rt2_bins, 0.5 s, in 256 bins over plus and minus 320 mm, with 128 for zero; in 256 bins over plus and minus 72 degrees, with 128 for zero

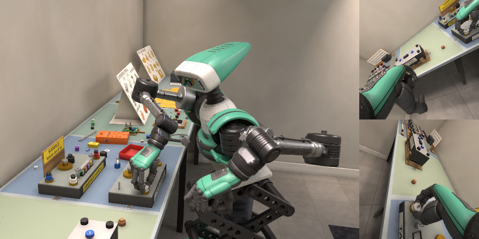R 408 250 63, 5 0 -100, 76 65 4, 12, tips 14 32 125, 24 60 125, 6 57 125, -11 43 56, -22 42 51. L 283 580 167, 1 0 -100, -99 16 -1, 23, tips 16 -20 107, 17 -73 108, 6 -43 74, -10 -40 66, -22 -39 60. Base. Camera 509 1290 663, -19 -93 -33, -98 18 5

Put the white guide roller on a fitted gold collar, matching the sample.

0 128 128 132 128 128 128 183 128 124 128 128 132 128 128 134 128 128 127 129 128 128 129 128 128 128 128 128 128 194 128 128 128 128 128 128 128 128 128 128 128 128 128 128 128 128 128 128
